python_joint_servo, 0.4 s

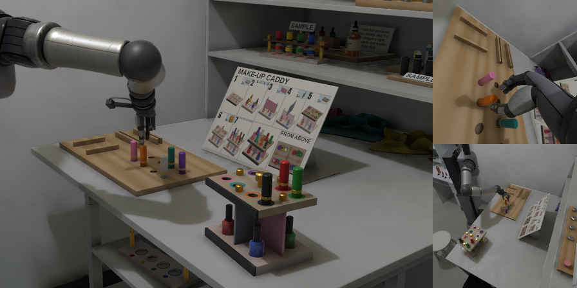R joints 66 85 89 124 -123 -36 27, 420 -219 860, 0 0 -100, 90 44 0, 32, tips 12 17 104, 20 61 106, 5 62 105, -8 34 55. Torso joints 793. Base. Camera -838 -1145 1327, 84 46 -30, 48 -88 2
arm.servo_j([1.147, 1.479, 1.548, 2.165, -2.152, -0.622, 0.465])
arm.gripper.move(0.032)
arm.move_thumb(0.012, 0.017, 0.104)
arm.move_index(0.020, 0.061, 0.106)
arm.move_middle(0.005, 0.062, 0.105)
arm.move_ring(-0.008, 0.034, 0.055)
torso.move(0.793)
base.move(0.000, 0.000, 0.000)

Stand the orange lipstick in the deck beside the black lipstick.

arm.servo_j([1.109, 1.448, 1.511, 2.129, -2.243, -0.571, 0.522])
arm.gripper.move(0.025)
arm.move_thumb(0.013, 0.022, 0.104)
arm.move_index(0.020, 0.058, 0.105)
arm.move_middle(0.005, 0.059, 0.105)
